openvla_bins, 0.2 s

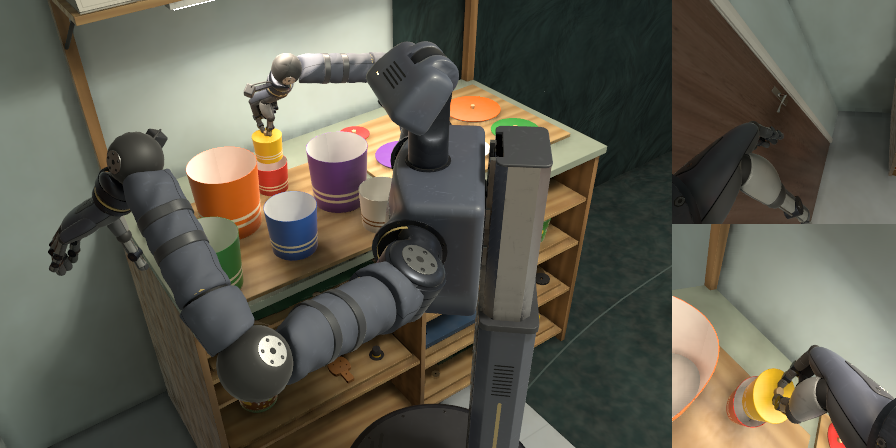R -185 -247 1815, 7 81 59, -67 -40 63, 3, tips 15 33 124, 16 57 125, 7 45 63, -10 43 56, -22 41 51. L -353 57 1059, 6 80 59, 98 5 -17, 96, tips 15 12 123, 21 -106 124, 4 -106 125, -13 -107 122, -28 -104 102. Base. Camera 1056, -6 -80 -59

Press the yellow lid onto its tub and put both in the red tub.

128 138 136 128 128 128 1 128 128 128 128 128 128 128 128 128 128 128 128 128 128 128 128 128 128 128 128 128 255 128 128 128 128 128 128 128 128 128 128 128 128 128 128 128 128 128 128
